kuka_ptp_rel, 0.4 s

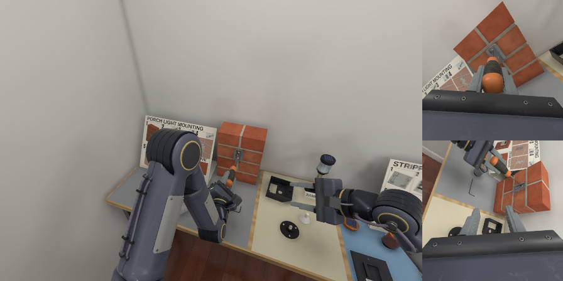R joints 55 78 115 115 100 -70 -60, 467 -101 286, 42 70 -58, 68 19 71, 48. L joints -19 50 -8 129 14 -87 -58, 545 120 200, 100 0 0, 0 -72 -69, 29. Torso joints 516. Base. Camera 54 28 746, 76 27 -59, 33 -94 0

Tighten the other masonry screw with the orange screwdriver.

L: PTP_REL {A1 -1.88, A2 0.28, A3 -2.06, A4 0.03, A5 0.58, A6 0.25, A7 -5.93}
L: GRIP(0.0)
